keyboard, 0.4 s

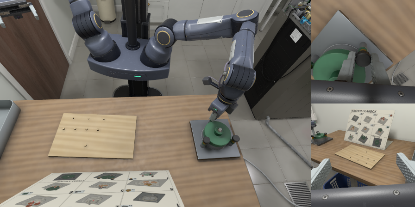R -520 411 669, 58 12 -81, -81 -4 -59, 110. L 267 599 361, 0 100 0, 72 0 69, 25. Base. Camera 1543, 4 82 57, 100 -5 0

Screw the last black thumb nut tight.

L> q18 z15
